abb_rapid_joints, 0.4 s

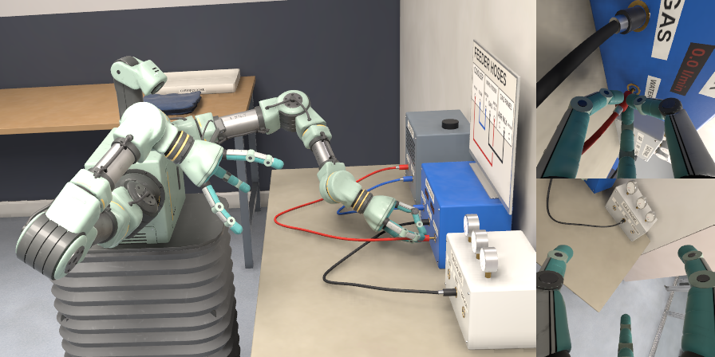R joints 40 104 19 139 -103 97 -88, 325 -352 350, 78 7 -62, 27 -94 23, 142, tips 0 -82 147, 71 41 147, -71 41 147. L joints 102 16 -126 93 33 -51 -19, 702 12 66, 83 -29 -47, 55 46 70, 8, tips 0 10 144, 13 -4 145, -13 -4 144. Torso joints 295. Base. Camera 443 -1643 880, -6 93 -36, 100 4 -6
T_ROB_R: MoveAbsJ [39.6,103.8,19.1,139.5,-103.0,97.1,-87.8], vmax, fine, tool0;
T_ROB_R: g_MoveTo 142.1;
T_ROB_R: Set_thumb [0.0,-81.8,146.7];
T_ROB_R: Set_index [70.7,40.8,146.7];
T_ROB_R: Set_middle [-70.7,40.8,146.7];
T_ROB_L: MoveAbsJ [101.8,16.0,-126.1,93.2,32.7,-51.3,-19.2], vmax, fine, tool0;
T_ROB_L: g_MoveTo 8.4;
T_ROB_L: Set_thumb [0.0,9.6,143.9];
T_ROB_L: Set_index [13.0,-4.0,144.8];
T_ROB_L: Set_middle [-12.8,-4.0,144.5];
Set_torso [294.6];
Set_base [0.0,0.0,0.0];

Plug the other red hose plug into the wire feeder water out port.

T_ROB_R: MoveAbsJ [39.3,103.8,19.0,139.4,-103.1,96.8,-87.8], vmax, fine, tool0;
T_ROB_R: Set_middle [-70.7,40.8,146.8];
T_ROB_L: MoveAbsJ [100.3,15.6,-124.6,89.3,33.3,-48.8,-22.9], vmax, fine, tool0;
T_ROB_L: g_MoveTo 0.0;
T_ROB_L: Set_thumb [0.0,3.4,140.7];
T_ROB_L: Set_index [-9.9,2.8,130.9];
T_ROB_L: Set_middle [7.4,3.7,132.2];
Set_base [0.1,0.0,0.0];
